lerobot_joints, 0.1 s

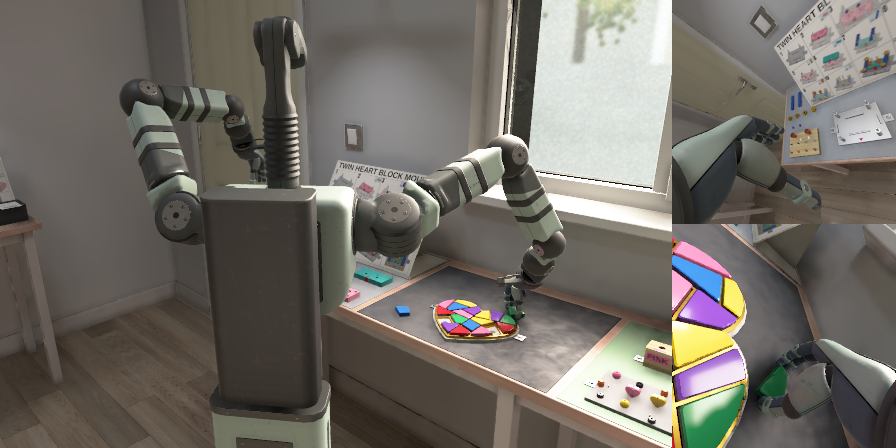R joints 128 45 -44 98 -46 1 -58, 390 -508 14, 0 0 -100, 99 16 0, 43, tips 13 10 104, 20 65 105, 5 65 105, -8 34 54. L joints 155 31 39 108 50 -13 -20, 524 202 307, 0 0 -100, -100 0 0, 81, tips 13 10 103, 18 -89 104, 3 -89 105, -11 -90 102. Torso joints 690. Base. Camera -914 -262 661, 94 16 -31, 16 -99 -2
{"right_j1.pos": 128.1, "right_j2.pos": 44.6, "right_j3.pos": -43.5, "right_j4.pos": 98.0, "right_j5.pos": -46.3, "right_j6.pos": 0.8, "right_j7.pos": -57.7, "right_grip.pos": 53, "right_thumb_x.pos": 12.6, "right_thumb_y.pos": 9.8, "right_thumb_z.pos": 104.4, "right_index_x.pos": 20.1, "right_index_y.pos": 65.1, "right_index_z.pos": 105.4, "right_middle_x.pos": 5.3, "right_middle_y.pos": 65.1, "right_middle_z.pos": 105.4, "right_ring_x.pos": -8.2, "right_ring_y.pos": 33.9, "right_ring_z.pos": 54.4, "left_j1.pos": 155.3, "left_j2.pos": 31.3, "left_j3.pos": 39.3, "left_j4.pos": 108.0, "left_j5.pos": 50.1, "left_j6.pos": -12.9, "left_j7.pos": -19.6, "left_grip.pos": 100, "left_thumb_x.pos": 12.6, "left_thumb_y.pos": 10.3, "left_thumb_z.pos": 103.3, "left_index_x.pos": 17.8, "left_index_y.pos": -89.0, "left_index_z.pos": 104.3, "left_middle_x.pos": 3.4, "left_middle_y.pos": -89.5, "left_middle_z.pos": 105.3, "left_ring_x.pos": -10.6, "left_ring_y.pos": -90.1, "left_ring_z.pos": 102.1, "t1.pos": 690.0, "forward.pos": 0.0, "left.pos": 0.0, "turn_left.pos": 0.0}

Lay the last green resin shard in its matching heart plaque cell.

{"right_j1.pos": 132.1, "right_j2.pos": 41.9, "right_j3.pos": -46.8, "right_j4.pos": 101.2, "right_j5.pos": -46.2, "right_j6.pos": 0.9, "right_j7.pos": -55.9, "right_grip.pos": 33, "right_thumb_x.pos": 13.4, "right_thumb_y.pos": 17.7, "right_thumb_z.pos": 104.5, "right_index_x.pos": 20.0, "right_index_y.pos": 60.4, "right_index_z.pos": 105.6, "right_middle_x.pos": 5.3, "right_middle_y.pos": 60.5, "right_middle_z.pos": 104.6, "right_ring_x.pos": -8.2, "right_ring_y.pos": 33.9, "right_ring_z.pos": 51.9, "left_j1.pos": 155.4, "left_j2.pos": 31.4, "left_j3.pos": 39.3, "left_j4.pos": 108.0, "left_j5.pos": 50.1, "left_j6.pos": -12.9, "left_j7.pos": -19.6, "left_grip.pos": 100, "left_thumb_x.pos": 12.6, "left_thumb_y.pos": 10.3, "left_thumb_z.pos": 103.3, "left_index_x.pos": 17.8, "left_index_y.pos": -89.0, "left_index_z.pos": 104.3, "left_middle_x.pos": 3.4, "left_middle_y.pos": -89.5, "left_middle_z.pos": 105.3, "left_ring_x.pos": -10.6, "left_ring_y.pos": -90.1, "left_ring_z.pos": 102.1, "t1.pos": 690.1, "forward.pos": -0.1, "left.pos": -0.1, "turn_left.pos": 0.0}
